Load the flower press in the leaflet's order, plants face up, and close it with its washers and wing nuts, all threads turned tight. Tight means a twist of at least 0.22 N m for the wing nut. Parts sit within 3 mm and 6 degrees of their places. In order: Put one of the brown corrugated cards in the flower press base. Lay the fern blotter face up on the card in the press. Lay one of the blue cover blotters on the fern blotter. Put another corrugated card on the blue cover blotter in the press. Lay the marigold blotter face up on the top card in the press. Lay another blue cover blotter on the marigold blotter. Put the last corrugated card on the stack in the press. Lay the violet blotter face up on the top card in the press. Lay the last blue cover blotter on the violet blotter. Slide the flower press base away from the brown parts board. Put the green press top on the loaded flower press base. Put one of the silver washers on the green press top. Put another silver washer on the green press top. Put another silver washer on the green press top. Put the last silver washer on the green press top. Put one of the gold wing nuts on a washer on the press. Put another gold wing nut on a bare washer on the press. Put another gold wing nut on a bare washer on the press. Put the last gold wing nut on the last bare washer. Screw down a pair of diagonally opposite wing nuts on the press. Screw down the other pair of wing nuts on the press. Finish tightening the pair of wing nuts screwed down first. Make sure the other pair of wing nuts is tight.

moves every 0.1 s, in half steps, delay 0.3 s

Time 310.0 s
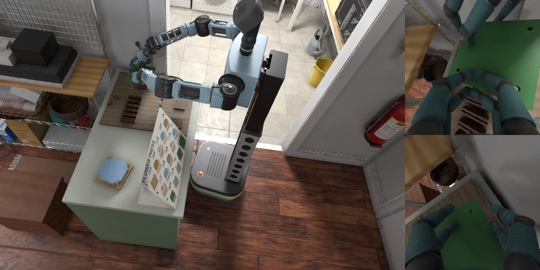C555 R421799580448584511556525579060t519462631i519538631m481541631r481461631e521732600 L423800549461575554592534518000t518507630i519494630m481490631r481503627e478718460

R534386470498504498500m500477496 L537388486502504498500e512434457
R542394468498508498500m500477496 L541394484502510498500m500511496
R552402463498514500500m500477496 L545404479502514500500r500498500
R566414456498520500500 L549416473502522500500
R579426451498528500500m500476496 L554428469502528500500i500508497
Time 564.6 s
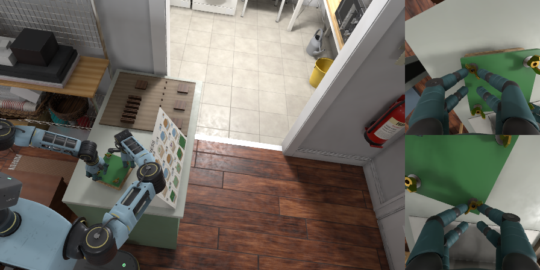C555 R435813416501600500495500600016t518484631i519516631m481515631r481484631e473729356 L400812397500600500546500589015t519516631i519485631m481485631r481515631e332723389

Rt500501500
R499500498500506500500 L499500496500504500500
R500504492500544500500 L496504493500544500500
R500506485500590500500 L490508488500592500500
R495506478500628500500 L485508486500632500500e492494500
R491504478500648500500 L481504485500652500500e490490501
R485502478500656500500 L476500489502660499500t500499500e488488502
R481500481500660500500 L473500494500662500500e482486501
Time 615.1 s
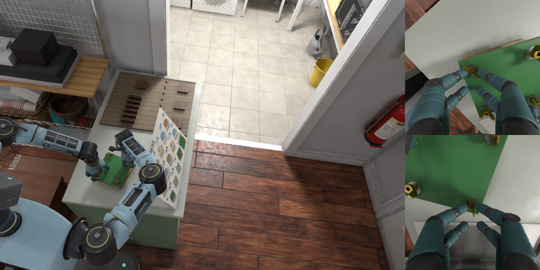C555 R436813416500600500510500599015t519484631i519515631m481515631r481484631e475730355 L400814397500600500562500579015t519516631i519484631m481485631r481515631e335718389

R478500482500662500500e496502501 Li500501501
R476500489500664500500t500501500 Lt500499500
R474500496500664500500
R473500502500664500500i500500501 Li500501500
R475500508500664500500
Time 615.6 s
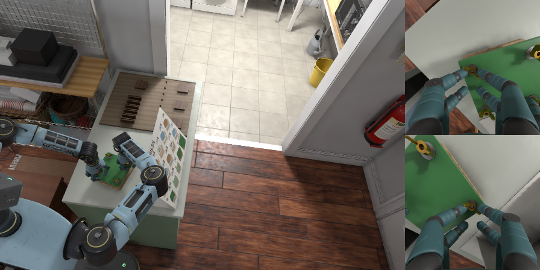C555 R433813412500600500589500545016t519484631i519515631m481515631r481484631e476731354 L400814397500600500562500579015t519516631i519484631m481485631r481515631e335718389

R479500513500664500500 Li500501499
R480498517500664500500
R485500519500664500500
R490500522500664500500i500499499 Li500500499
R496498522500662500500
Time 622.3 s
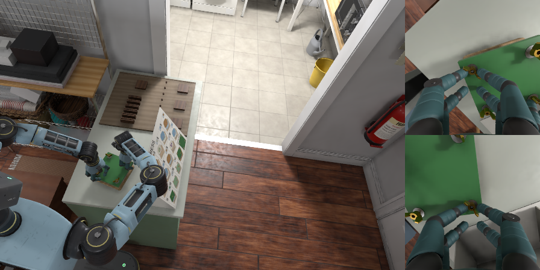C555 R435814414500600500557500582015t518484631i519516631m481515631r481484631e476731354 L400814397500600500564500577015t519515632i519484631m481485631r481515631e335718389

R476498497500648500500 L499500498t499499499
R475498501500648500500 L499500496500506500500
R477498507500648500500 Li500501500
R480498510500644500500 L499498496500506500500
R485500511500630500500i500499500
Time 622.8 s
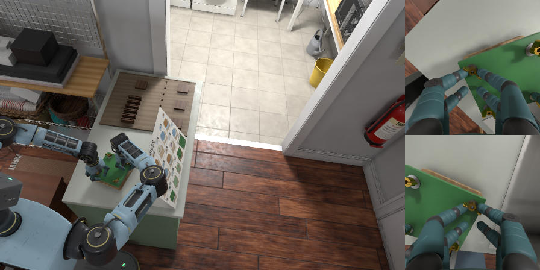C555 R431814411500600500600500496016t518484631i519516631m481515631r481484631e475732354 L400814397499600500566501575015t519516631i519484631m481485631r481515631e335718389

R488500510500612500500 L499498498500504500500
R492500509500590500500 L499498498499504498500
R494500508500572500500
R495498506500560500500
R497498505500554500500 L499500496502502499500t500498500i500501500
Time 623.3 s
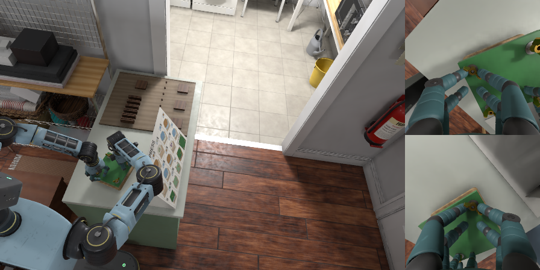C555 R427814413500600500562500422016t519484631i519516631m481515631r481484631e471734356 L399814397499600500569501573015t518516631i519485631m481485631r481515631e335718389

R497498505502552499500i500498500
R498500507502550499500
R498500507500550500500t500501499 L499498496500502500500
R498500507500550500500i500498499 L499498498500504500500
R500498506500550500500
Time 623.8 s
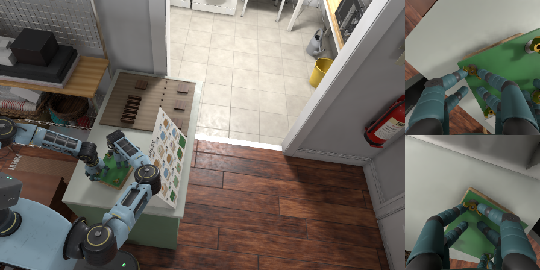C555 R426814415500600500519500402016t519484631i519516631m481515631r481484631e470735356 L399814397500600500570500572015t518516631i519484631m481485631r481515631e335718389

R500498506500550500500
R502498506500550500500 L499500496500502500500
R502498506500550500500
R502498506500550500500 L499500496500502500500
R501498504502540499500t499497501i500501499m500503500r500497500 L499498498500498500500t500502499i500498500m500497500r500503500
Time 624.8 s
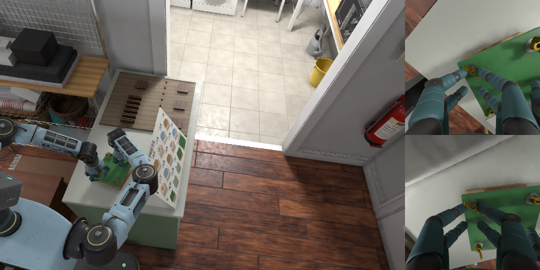C555 R427814418500600500455500410018t518483631i519517631m481517631r481483631e467736357 L400814397500600500569500572018t519517631i519483631m481483631r481517631e335718389

R506458473500354500500 L499458523500362500500t500497501i500503500m500503500r500497500
R519450467500352500500 L483448534500398500500t500494498i500512496m500512496r500488496
R531452459500350500500t500501500m500499500r500501500 L469448549500448500500t500497500i500503500m500503500r500497500
R544464447500350500500t500508497i500490497m500488496r500512496 L471460576500520500500t500492497i500514495m500513495r500487495
R552476438500350500500t500503500i500497501m500497500r500503500e569470464 L488474596500580500500t500501501i500497501m500496501r500504501
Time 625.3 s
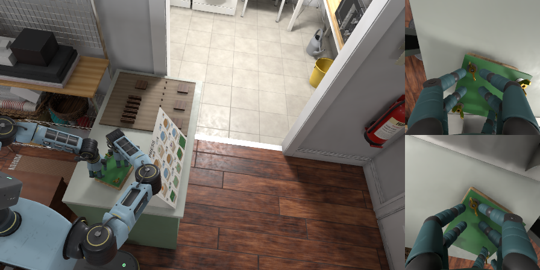C555 R426811415500600501531501405021t518481631i519518631m481518631r481482631e471733356 L401811400500600500496500600020t519518631i519482631m481482631r481518631e336716389

R548486433499350498500t500509497i500487496m500486495r500514495 L526490597500622500500
R539492429497350499500t500498501i500502501m500502501r500498501 L561498584500636500500
R522494430497350499500t500498501m500504501r500496501 L573502553502618499500
R509498433498348501500 L566504526502588499500i500498501m500499501r500501501
R492498440498348501500 L544502507504552499500
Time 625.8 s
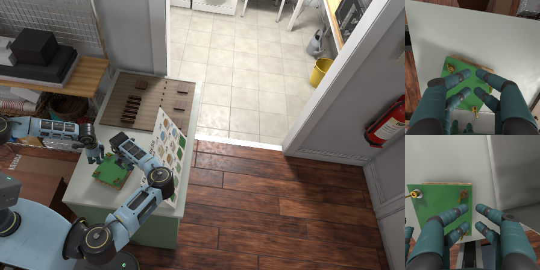C555 R434804405500600501597501477010t518486630i519512630m481511630r481488630e484727350 L398804415500600499507501600009t519514630i519488630m481488630r481512630e334716389

R478500450498350501500i500502501m500502501r500498501
R463502468499350498500
R450504482499356498500
R448504493499372498500
R451502498498394501500e467494529
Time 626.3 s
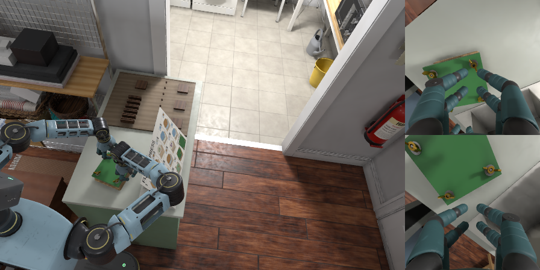C555 R436804393499600501570500571014t518485631i519515631m481515631r481485631e491724345 L409804422499600499559501581014t519515631i519485631m481485631r481515631e347722386

R466500500498428501500
R479500500500458500500
R489498499500480500500
hold
hold
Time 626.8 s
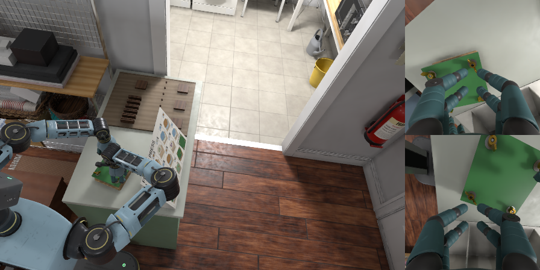C555 R427804391500600500495500600015t518485631i519516631m481516631r481484631e486724349 L409804422500600500560500580015t519515631i519484631m481485631r481515631e347722386

hold
hold
R499500498
hold
L498498499
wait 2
R497508497502502499500 L495508497500502500500
R496518495 L495518497500504500500
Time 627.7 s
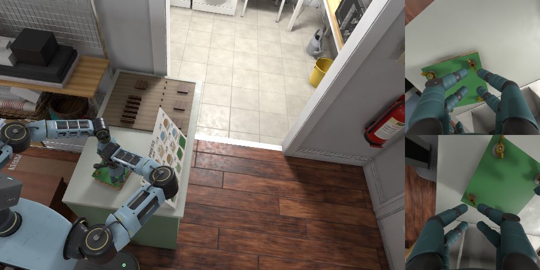C555 R426804392500600499486500599015t518485631i519516631m481516631r481484631e485724350 L409804422500600500560500580015t519515631i519484631m481485631r481515631e347722386

R496526495 L495528497
R497530497 L498532499500500500500
R499530498 L498532499
R499530496500504500500 L498530499500504500500
R500524492500532500500 L494524494500540500500
R498516488500566500500 L488516489502582499500
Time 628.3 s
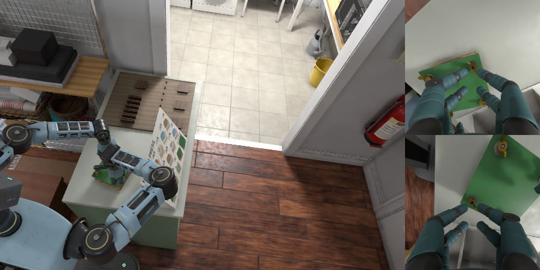C555 R426808391500600500487500599015t518485631i519516631m481516631r481484631e484725350 L409808422500600500562500579015t519515631i519484631m481485631r481515631e348724386

R497508482500592500500 L483508486502616499500
R494504481500606500500 L479502488499632498500
R492500481502610499500 L477500493500636500500
R490500482502612499500 L475500495500638500500
R487500485500612500500 L475500499500638500500
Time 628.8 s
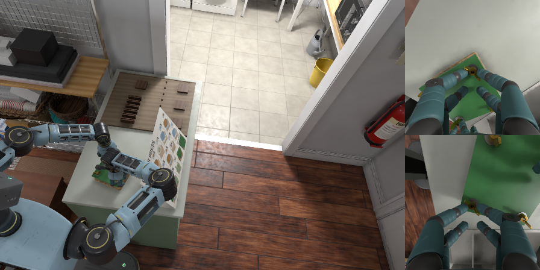C555 R426812390500600500507500600015t518485631i519516631m481516631r481484631e484728350 L408812422499600500579500561015t519515631i519484631m481485631r481515631e347727386

R485500486500612500500i500499500 L476500503500640500500
R484500488500614500500t501500500 L477500507500640500500
R482500491500608500500 L482500510500628500500i500501499
R487500493500580500500t501501500 L489498504500568500500e498498501
L497496497500496500500e506494500
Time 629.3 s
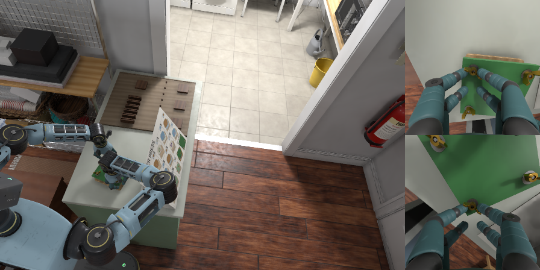C555 R424813387500600500578500562016t518484631i519516631m481516631r481484631e485731348 L404813421500600500593500464016t519516631i519484631m481485631r481515631e342727387

L507490489500426500500
L515484487500380500500t499499500
L520478490500354500500i500500501
Rt500501500i500499499 L523476493500342500500
L525478499500338500500
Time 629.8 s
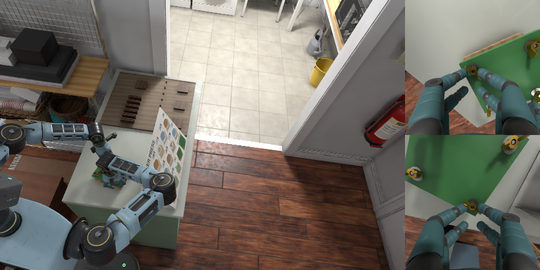C555 R422813386500600500598500517016t519484631i519516631m481516631r481484631e484733348 L402812422500600500576500435015t519516631i519485631m481485631r481515631e341726387

L524480503500338500500t501500500
L521484508500338500500
Ri500498500 L519490513500338500500
L515494516500338500500
L510496520500338500500
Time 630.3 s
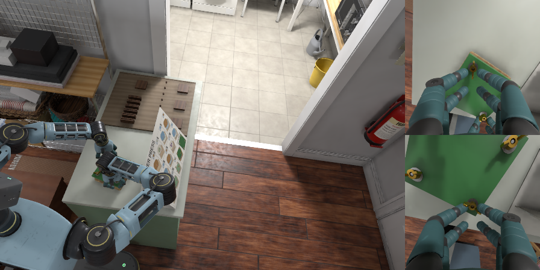C555 R422813386500600500599500517015t519484631i519516631m481516631r481484631e484733348 L407808421500600500595500532014t518515631i519485631m481485631r481515631e345724387

Rt499501500 L505498522500338500500
L498498521500338500500
L493498523500336500500
Rt500501499 L488498521500338500500e513498496
L484502517500344500500
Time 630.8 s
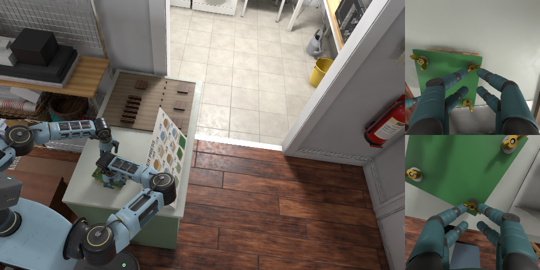C555 R422813386500600500599500517015t519484631i519516631m481516631r481484631e484733348 L410807425500600499514501599014t519515631i519485631m481485631r481515631e350725385

L481508514501352502500
L480518510501370502500
R497498497500506500500t501500500 L482528503500398500500
R491498499500538500500 L495526497502476499500
R485498498500576500500 L506520492502556499500
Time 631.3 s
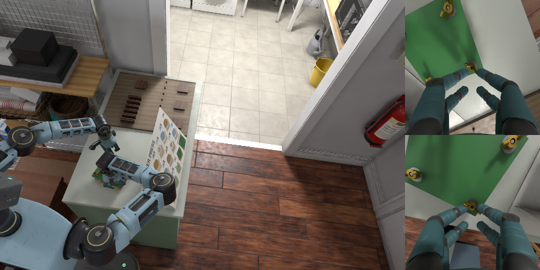C555 R422813386500600500599500517015t518485631i519515631m481516631r481484631e484734348 L408808429500600499419501559014t519515631i519485631m481485631r481515631e352725384

R481498500500606500500 L515512487502618499500
R480498502500620500500 L517506482500648500500
R481500506500624500500e483518505 L514502479500658500500
R482500510500626500500e481518506 L509500474500662500500
R483500514500626500500e483516505 L502500472500662500500i500500499
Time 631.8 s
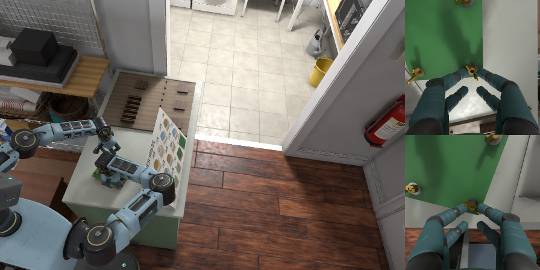C555 R421813386500600500600500494015t519484631i519516631m481516631r481484631e483735348 L407812430500600500409500542014t519515631i519485631m481485631r481515631e353728383

R486498515500628500500 L497498471500664500500t499500500
R488500516499628498500 L492498473500664500500
R491498518499628498500t500501500i500499499 L488498474499664498500
R495500518500628500500 L483498478499662498500
R500498519502626499500 L480498481499662498500
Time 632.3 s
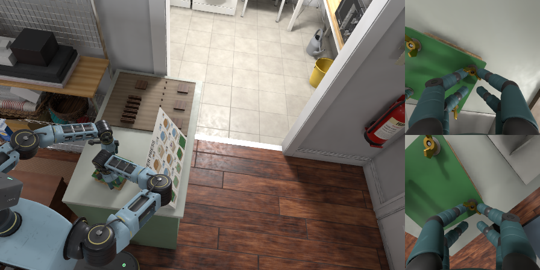C555 R418813388500600499554500416015t519484631i519515631m481516631r481484631e480739349 L410813425500600500505500600015t519515631i519484631m481485631r481515631e353728384

R503500518502626499500 L475498487500664500500
R507500517500626500500 L472498490500664500500i500501500
R509500514500628500500 L472498496500664500500
R512500513500628500500 L473498502500662500500t501500500
R514500510500628500500i500498500 L475498508500662500500
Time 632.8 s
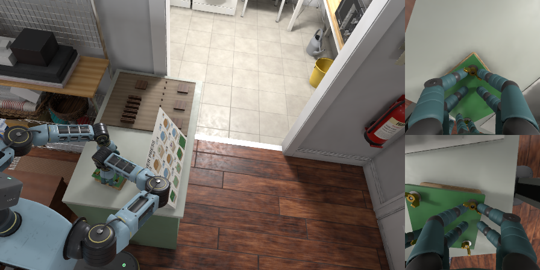C555 R417813392500600500471500404015t519485631i519516631m481516631r481484631e478743348 L407813421500600500592500540016t518516631i519484631m481485631r481515631e346727386

R515498508500616500500 L478498509500650500500
R507498502500560500500 L487498504500586500500t500499500i500502500e496498501
R498496499500490500500 L497496497500506500500e502494499
R487490491500422500500 L507490489500430500500t499498500e513490500
R483484486500378500500 L515484487500380500500
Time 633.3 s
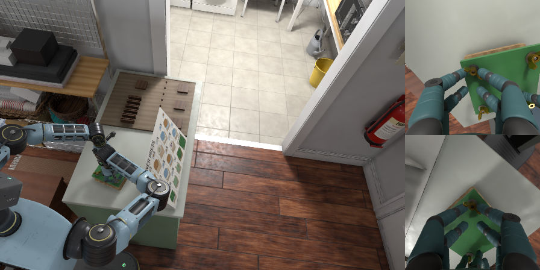C555 R419813395499600500409499460015t519484631i519516631m481516631r481484631e478747346 L402813422499600500577501436017t519516631i519484631m481485631r481515631e341727387

R481480481502354499500 L520480490500354500500t499499499i500500499
R485476478502342499500i500501500 L523476493500344500500i500499500
R490478474500338500500 L524478497500340500500t500501500
R496480474500338500500t500499500 L524480503500338500500
R502486472500338500500e512466507 L521484508500336500500
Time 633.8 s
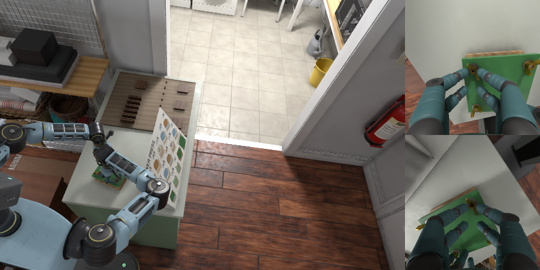C555 R418811394500600500433500425013t519485631i519514631m481516631r481484631e478744348 L404811421499600500595501467013t518515631i519486631m481485631r481515631e342725387

R506490473500338500500 L519488513500336500500
R511494476500338500500 L514494517500338500500
R514496479500338500500 L510496520500338500500
R520498483500338500500 L505498522500338500500
R521498487500338500500 L500498521500338500500
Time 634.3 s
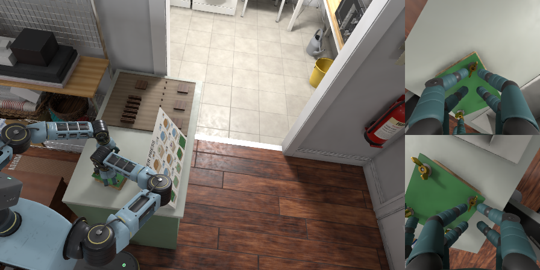C555 R417808389500600500536500407015t519484631i519515631m481516631r481484631e481738349 L408808422500600499572501570015t518516631i519485631m481485631r481515631e347724386

R525498494500338500500 L494500521501338502500
R525500499500338500500 L488500521501338502500
R522504504500344500500 L483502518501344502500
R519508509502352499500 L481508514502352499500
R516518510500370500500 L480518510502370499500
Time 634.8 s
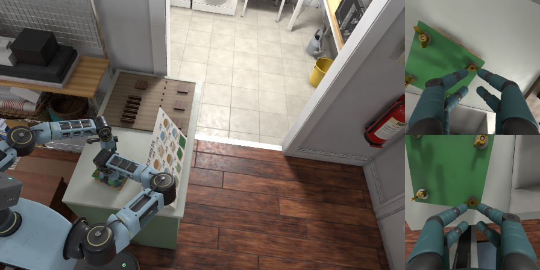C555 R421807386500600500598500480015t519484631i519516631m481516631r481484631e485733348 L410807426500600499481501598015t518516631i519485631m481485631r481515631e351725384

R511526509500390500500 L483526505500390500500
R506524506500426500500 L485522500500426500500
R503514503
hold
L497500497
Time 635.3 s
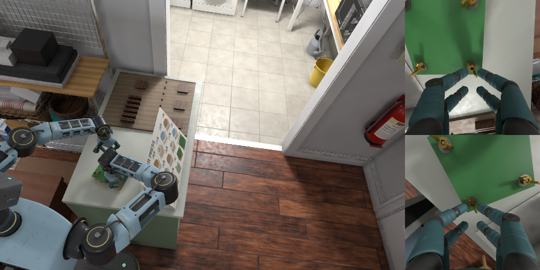C555 R425810388500600500564500577015t519484631i519516631m481516631r481484631e486730348 L407810430500600500404500530015t518516631i519485631m481485631r481515631e352726384

hold
hold
Re497490505
Re493472513
Re488452521
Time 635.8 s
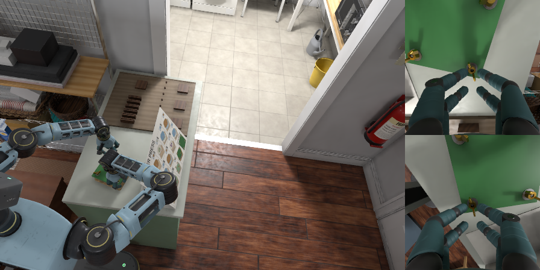C555 R425812388500600500550500587015t519484631i519516631m481516631r481484631e485731348 L406812430500600500401500512015t518516631i519485631m481485631r481515631e351727384

R498498499e479434527
Re471432530
hold
Re485464513
Le508498498
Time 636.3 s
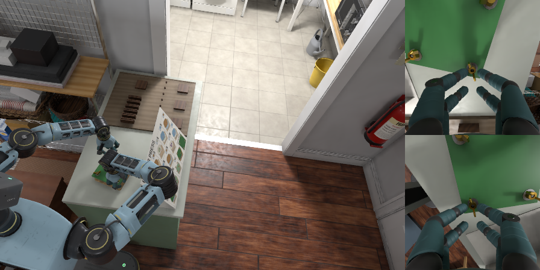C555 R425812388500600500550500587015t519484631i519516631m481516631r481484631e484725351 L406812430500600500401500513015t518516631i519485631m481485631r481515631e351727384

hold
hold
hold
hold
R493502492500548500500 L505502494500546500500
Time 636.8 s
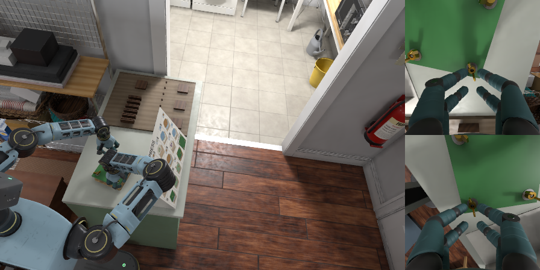C555 R425812388500600500550500587015t519484631i519516631m481516631r481484631e481717353 L406812430500600500401500513015t518516631i519485631m481485631r481515631e352727384

R490506486499598498500 L512506492500594500500
R482506483499638498500 L517506486500630500500
R479504486500654500500 L517504482500646500500
R474502489502660499500 L514500479502652499500
R473500494500662500500 L511500476502654499500
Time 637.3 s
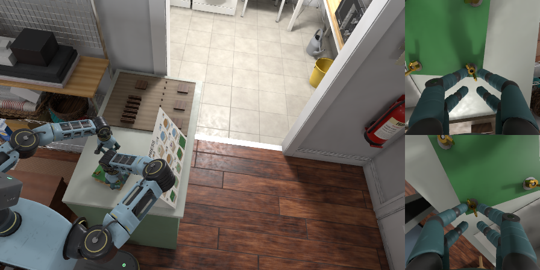C555 R425812387500600500573500568015t519484631i519516631m481516631r481484631e481718353 L407812430500600500408500540015t518516631i519485631m481485631r481515631e353727384

R473498502500662500500t500501500 L504500474499656498500
R475500506500664500500 L500498473500656500500
R477500513500664500500e480514510 L494498475500656500500t500499500
R480500517500664500500e480512510 L490498476500654500500
R485500519500664500500i500499500e483516507 L485498478500654500500
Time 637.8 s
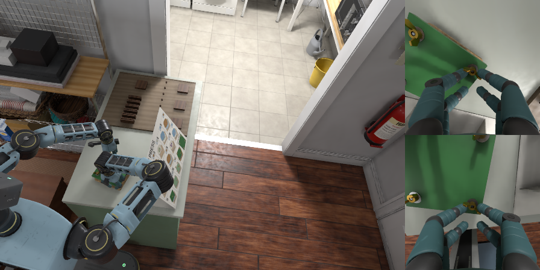C555 R420813386500600500595500468016t518484631i519516631m481516631r481484631e479721354 L410813426500600500487500599016t518516631i519484631m481485631r481515631e353728383

R490500522500664500500t500501500e489518504 L481498481500654500500
R497500524500664500500e490516503 L478498484499656498500
R501500523500664500500 L476500489500656500500t500499499i500501499
R507500523500664500500 L473500494500656500500
R512498519500662500500 L474500498500654500500
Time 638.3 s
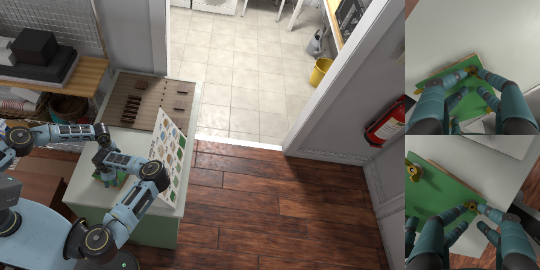C555 R417813390500600500512500401016t518484631i519516631m481516631r481484631e477724355 L408813422500600500580500560016t519516631i519484631m481485631r481515631e349727385

R517500516500662500500i500498500 L476498503500654500500i500501500
R518500511500650500500t501501499 L476498505500642500500
R510498505500586500500 L486498502500580500500
R500496500500506500500i500498499 L497496497500502500500e502498499
R489490493500430500500 L508490491498428501500t500498500i500501500e514492498
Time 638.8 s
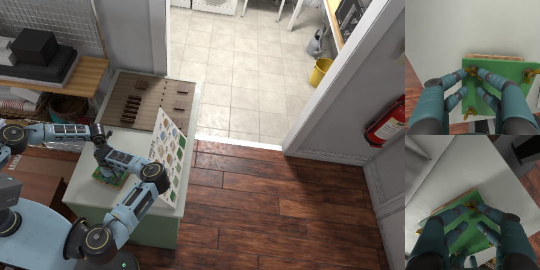C555 R419813394500600500417500445016t518484631i519516631m481516631r481484631e477727355 L403813421500600500592500460016t519516631i519484631m481485631r481515631e343726387

R483484486500380500500 L516484491500380500500e518488497
R481480481500354500500 L521478494500354500500e524488497
R485478478500342500500t500500501i500501500 L524476497500344500500t500501500
R490478474500340500500 L524476503500340500500i500499500
R496480472500338500500e506472500 L523480507500338500500
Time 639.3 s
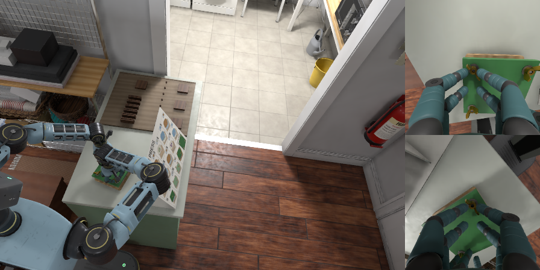C555 R418812394500600500426499433013t519485630i519514631m481516631r481484631e477727355 L404812421500600500597500476013t519514631i519485631m481485631r481515631e342725387

R502484472500338500500 L521484512500338500500
R506490473500338500500 L515490516500336500500
R509494476500338500500 L510494520500338500500
R514496479500338500500 L505496522500338500500
R520498483500338500500 L500498521500338500500
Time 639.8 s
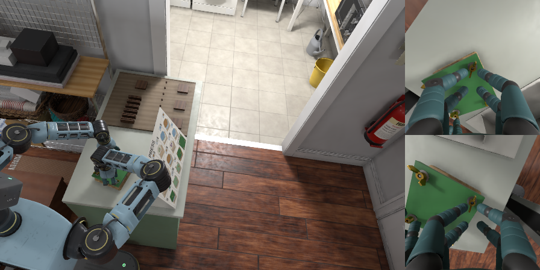C555 R417808389500600500526500403014t519485631i519515631m481516631r481484631e478722355 L409808423500600500566500575015t519516631i519484631m481485631r481515631e347724386

R523498487500336500500e516484491 L494498523500338500500
R523498493500336500500e514486491 L489498520500338500500
R525500499500338500500e509484495 L483498518500338500500
R522504504500344500500 L479502513500344500500
R519510509500352500500 L478508511500352500500
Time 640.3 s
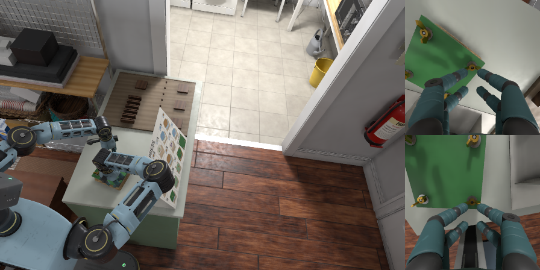C555 R420807386500600500595500469014t519485631i519515631m481516631r481484631e481719353 L410808427500600499472501596015t519516631i519484631m481485631r481515631e352725384

R516518510500370500500 L479518506500370500500
R511526509500398500500 L482528501500398500500
R503528501500476500500 L493528498500474500500
R491522492500556500500 L506522494500556500500
R483512486500618500500 L515512489500618500500
